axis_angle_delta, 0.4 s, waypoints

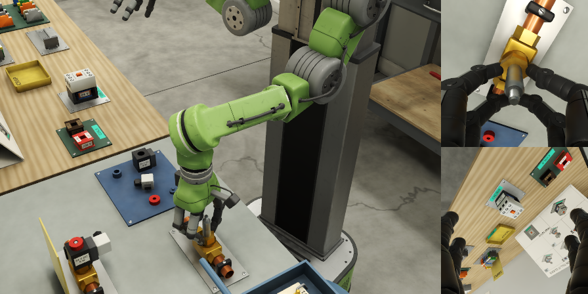R 196 -421 271, 46 -22 -86, 84 43 34, 126, tips 18 -74 147, 18 74 147, -18 74 147, -18 -74 147. L 508 139 59, 0 0 -100, 99 15 0, 23, tips 19 19 145, 18 -20 146, -18 -4 140, -18 5 141. Base. Camera 1005 664 830, -58 -54 -61, -68 73 0

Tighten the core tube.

right position: 0.0 0.0 0.0; index: 0.0 0.0 0.0; middle: 0.0 0.0 0.0; ring: 0.0 0.0 0.0
left position: -1.5 0.5 -0.1; rotation: -0.01 0.00 -1.00 53.6; gripper: 0.8; thumb: -0.1 -3.3 -1.8; index: 0.0 4.7 -3.0; middle: 0.0 2.9 -2.1; ring: 0.0 -3.0 -2.1
base: 0.0 0.0 0.0
